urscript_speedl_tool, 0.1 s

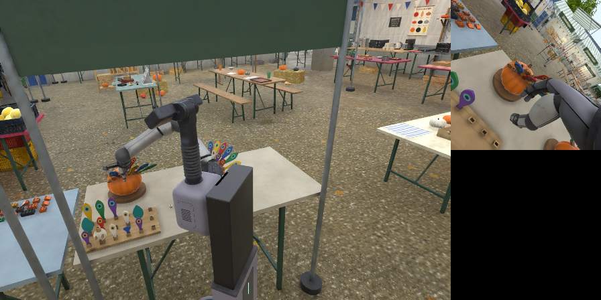R -552 679 1147, -8 100 4, -40 -7 91, 35, tips 13 15 104, 20 63 105, 6 63 105, -9 34 55. Base. Camera 936, -2 43 90, 100 5 0

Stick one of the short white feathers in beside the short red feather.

speedl(in_tool([0.059, -0.191, 0.166, 0.17, -0.14, 0.12]), a=5)
rq_move(142)
set_thumb([0.000, 0.000, 0.000])
set_index([0.000, 0.000, 0.000])
set_middle([0.000, 0.000, 0.000])
set_ring([0.000, 0.000, 0.000])
set_base([0.000, 0.000, 0.00])
